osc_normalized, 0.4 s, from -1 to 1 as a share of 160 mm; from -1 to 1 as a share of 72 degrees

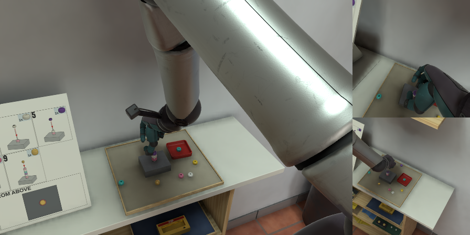R 619 -32 98, 9 25 -96, 96 -29 1, 14, tips 17 26 106, 17 67 108, 7 44 74, -10 41 66, -21 39 59. Camera 70 244 630, 67 -47 -57, -56 -83 2

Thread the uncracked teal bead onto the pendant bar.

[-0.051, 0.369, -0.270, -0.143, 0.042, 0.048, 0.70, 0.000, 0.000, 0.000, 0.000, 0.000, 0.000, 0.000, 0.000, 0.000, 0.000, 0.000, 0.000, 0.000, 0.000, 0.000]
